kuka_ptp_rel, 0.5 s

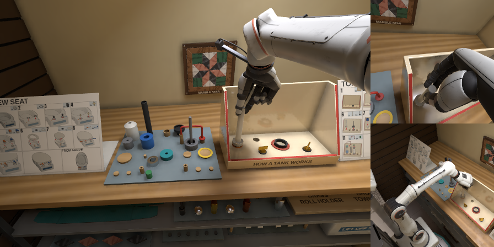R joints -5 -11 105 -35 67 37, 570 19 201, 6 23 -97, 75 -65 -11, 12, tips 21 51 176, 34 81 178, 9 88 178, -14 57 90, -30 56 82. Torso joints 357. Base. Camera -14 215 531, 84 1 -54, -2 -100 -5

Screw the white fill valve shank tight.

PTP_REL {A1 -10.55, A2 10.41, A3 -10.40, A4 -27.12, A5 32.98, A6 38.91}
GRIP(0.0)
SET_middle({middle_x -0.5, middle_y -0.9, middle_z 0.2})
SET_ring({ring_x 0.2, ring_y 0.9, ring_z -6.1})
SET_little({little_x -0.3, little_y 1.5, little_z -4.4})
